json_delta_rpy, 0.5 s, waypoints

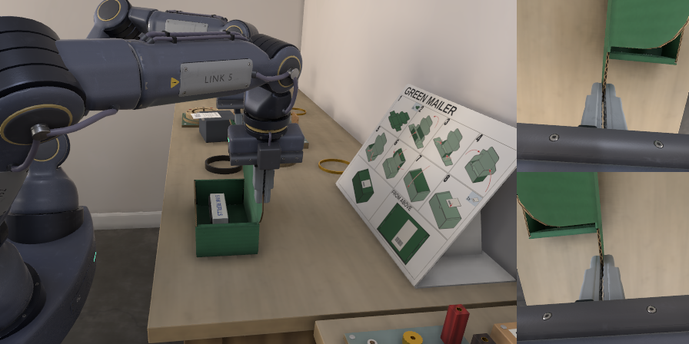R 507 -128 140, 3 19 -98, 100 0 3, 2. L 505 146 141, 3 -19 -98, -100 -1 -2, 2. Base. Camera 395 -753 445, 15 91 -39, 99 -15 4

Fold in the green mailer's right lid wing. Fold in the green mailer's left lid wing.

{"right": {"position": {"x": -13.2, "y": 2.3, "z": 0.2}, "rotation": {"roll": 0.5, "pitch": 0.0, "yaw": -17.4}, "grip": 0.03}, "left": {"position": {"x": -13.7, "y": -2.5, "z": -0.7}, "rotation": {"roll": -0.1, "pitch": -0.1, "yaw": 17.3}, "grip": 0.03}, "base": {"forward": 0.0, "left": -0.2, "turn_left": 0.0}}
